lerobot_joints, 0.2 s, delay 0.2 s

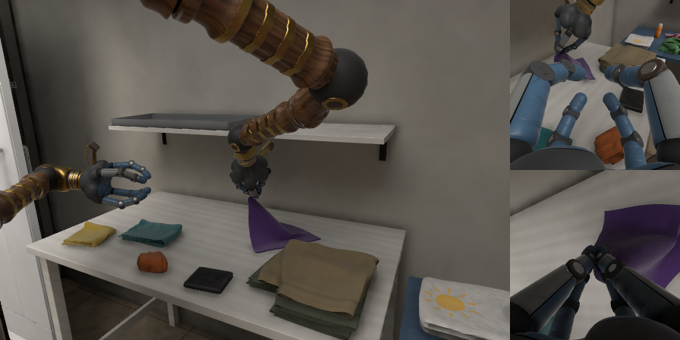R joints 38 68 -113 92 27 -47 -123, 803 -84 167, 60 19 -78, -68 -38 -62, 1, tips 0 -7 182, 9 1 183, 3 13 182, -12 0 181. L joints 33 -18 -4 113 82 -90 50, 506 142 249, 49 -86 -13, -57 -43 70, 44, tips 0 32 179, 32 0 179, 0 -32 179, -32 0 179. Torso joints 543. Base. Camera -216 -629 545, 85 45 -25, 46 -89 -3
{"right_j1.pos": 38.1, "right_j2.pos": 67.5, "right_j3.pos": -112.6, "right_j4.pos": 92.5, "right_j5.pos": 26.8, "right_j6.pos": -47.5, "right_j7.pos": -122.6, "right_grip.pos": 0, "right_thumb_x.pos": 0.0, "right_thumb_y.pos": -7.4, "right_thumb_z.pos": 182.5, "right_index_x.pos": 9.4, "right_index_y.pos": 1.2, "right_index_z.pos": 183.3, "right_middle_x.pos": 3.3, "right_middle_y.pos": 12.9, "right_middle_z.pos": 182.4, "right_ring_x.pos": -12.0, "right_ring_y.pos": 0.1, "right_ring_z.pos": 181.1, "left_j1.pos": 32.5, "left_j2.pos": -17.6, "left_j3.pos": -4.0, "left_j4.pos": 112.5, "left_j5.pos": 81.6, "left_j6.pos": -90.0, "left_j7.pos": 49.8, "left_grip.pos": 22, "left_thumb_x.pos": 0.0, "left_thumb_y.pos": 31.8, "left_thumb_z.pos": 178.7, "left_index_x.pos": 31.7, "left_index_y.pos": -0.1, "left_index_z.pos": 179.0, "left_middle_x.pos": 0.0, "left_middle_y.pos": -31.6, "left_middle_z.pos": 179.1, "left_ring_x.pos": -31.7, "left_ring_y.pos": 0.2, "left_ring_z.pos": 179.0, "t1.pos": 543.0, "forward.pos": 0.0, "left.pos": 0.0, "turn_left.pos": 0.0}

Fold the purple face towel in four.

{"right_j1.pos": 41.5, "right_j2.pos": 66.8, "right_j3.pos": -109.7, "right_j4.pos": 100.0, "right_j5.pos": 30.0, "right_j6.pos": -51.3, "right_j7.pos": -117.9, "right_grip.pos": 0, "right_thumb_x.pos": 0.0, "right_thumb_y.pos": 16.3, "right_thumb_z.pos": 169.9, "right_index_x.pos": -22.8, "right_index_y.pos": 0.4, "right_index_z.pos": 164.2, "right_middle_x.pos": -0.2, "right_middle_y.pos": -17.9, "right_middle_z.pos": 162.3, "right_ring_x.pos": 16.4, "right_ring_y.pos": 0.1, "right_ring_z.pos": 162.7, "left_j1.pos": 32.6, "left_j2.pos": -17.7, "left_j3.pos": -4.0, "left_j4.pos": 112.6, "left_j5.pos": 81.6, "left_j6.pos": -90.0, "left_j7.pos": 49.8, "left_grip.pos": 23, "left_thumb_x.pos": 0.0, "left_thumb_y.pos": 31.3, "left_thumb_z.pos": 178.5, "left_index_x.pos": 32.1, "left_index_y.pos": 0.0, "left_index_z.pos": 179.1, "left_middle_x.pos": 0.0, "left_middle_y.pos": -32.0, "left_middle_z.pos": 179.3, "left_ring_x.pos": -32.0, "left_ring_y.pos": 0.2, "left_ring_z.pos": 179.2, "t1.pos": 543.1, "forward.pos": 0.1, "left.pos": -0.2, "turn_left.pos": 0.0}
